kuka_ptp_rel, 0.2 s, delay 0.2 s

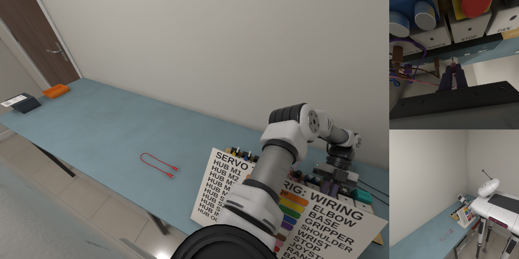R joints 6 103 135 63 16 94 -43, 640 -296 77, -76 0 -65, 0 -100 0, 11. Torso joints 669. Base. Camera 243 36 643, 63 31 -71, 44 -90 0

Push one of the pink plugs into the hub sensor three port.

PTP_REL {A1 -0.73, A2 -1.28, A3 -2.02, A4 -0.10, A5 2.04, A6 0.13, A7 -1.01}
GRIP(0.4)
